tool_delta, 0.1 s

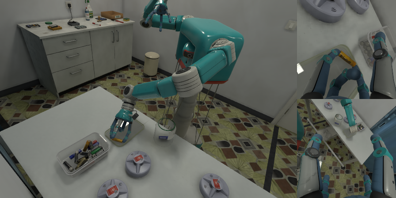R 76 202 1012, -13 64 -75, -92 21 33, 126, tips 0 -73 123, 72 0 123, 0 72 123, -72 0 123. L -76 596 479, -21 66 -72, -19 -75 -63, 50, tips 0 81 120, 29 0 130, 0 17 79, -30 0 130. Camera 615, 6 61 79, 99 -10 0

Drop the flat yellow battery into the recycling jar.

R500500500 L505524479501501498499i490500498m500500500r510500498
